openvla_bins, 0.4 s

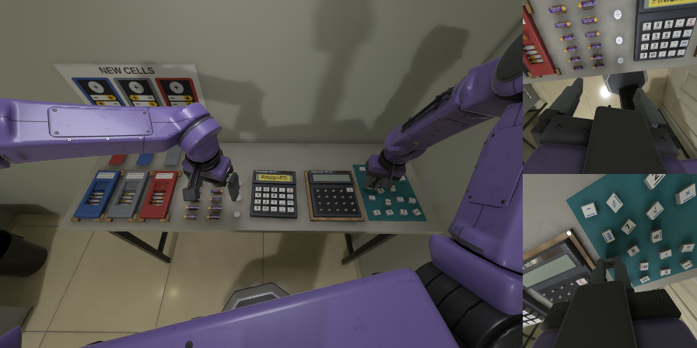R 375 36 711, 0 56 83, 97 21 -15, 19. L -117 40 538, 0 56 83, 95 26 -18, 94. Base. Camera 649, 0 -56 -83

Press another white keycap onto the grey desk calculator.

69 125 113 129 111 104 0 128 128 128 128 128 128 255 128 128 128
